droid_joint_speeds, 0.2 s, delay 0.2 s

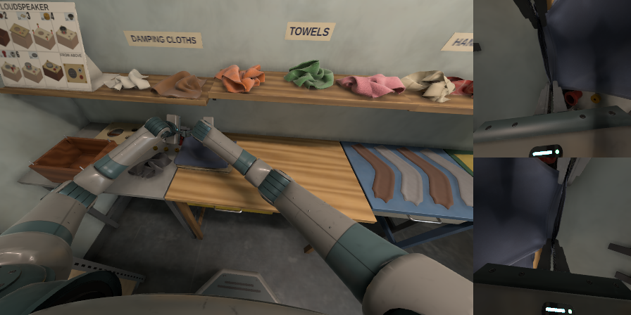R joints 54 -16 -56 62 -5 -75 -34, 794 198 891, 77 5 -64, 63 4 77, 6. L joints 41 44 -40 97 31 -59 -56, 794 349 892, 77 -6 -63, -63 4 -77, 6. Torso joints 709. Base. Camera 135 11 1433, 67 6 -74, 10 -100 0

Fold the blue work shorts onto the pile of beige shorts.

[0.05, -0.06, 0.04, -0.29, 0.08, 0.15, -0.05, 0.94, 0.08, -0.09, -0.06, -0.22, 0.08, 0.00, -0.11, 0.94, 0.000, 0.000, 0.000, 0.00]
